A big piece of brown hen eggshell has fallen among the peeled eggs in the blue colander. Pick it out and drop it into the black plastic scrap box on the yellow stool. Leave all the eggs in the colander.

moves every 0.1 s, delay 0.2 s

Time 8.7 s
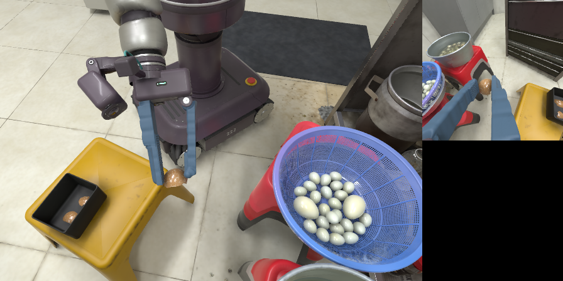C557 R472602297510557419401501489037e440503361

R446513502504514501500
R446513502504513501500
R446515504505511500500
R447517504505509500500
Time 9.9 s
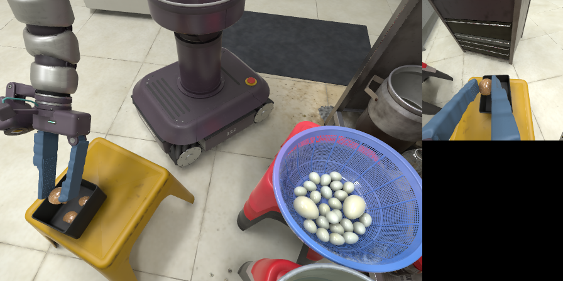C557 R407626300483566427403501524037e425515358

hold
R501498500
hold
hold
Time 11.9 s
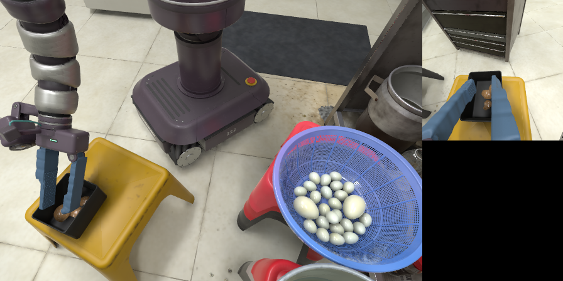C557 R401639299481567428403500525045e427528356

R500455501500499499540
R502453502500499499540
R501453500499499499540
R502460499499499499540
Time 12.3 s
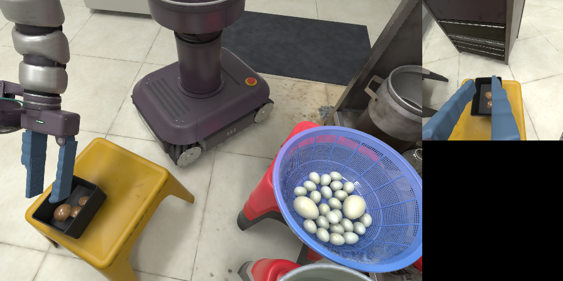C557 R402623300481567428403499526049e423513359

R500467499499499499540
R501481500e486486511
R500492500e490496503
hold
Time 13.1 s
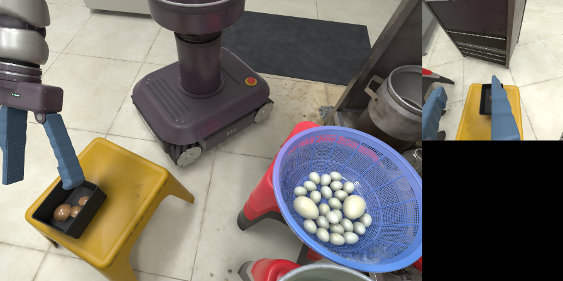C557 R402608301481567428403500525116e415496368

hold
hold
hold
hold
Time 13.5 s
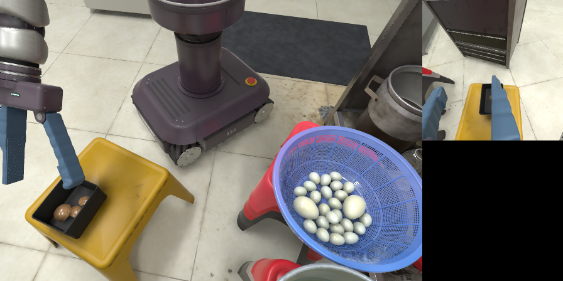C557 R402607301482567428403500525116e414496368

hold
hold
hold
hold
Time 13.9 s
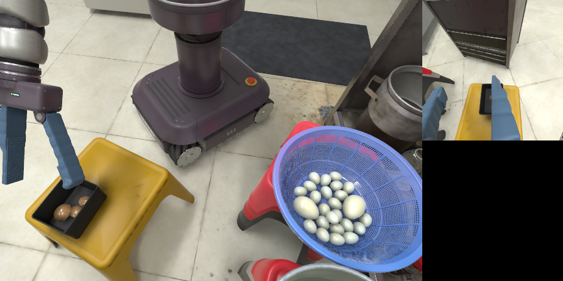C557 R402607301482567428403500525116e414496368

done
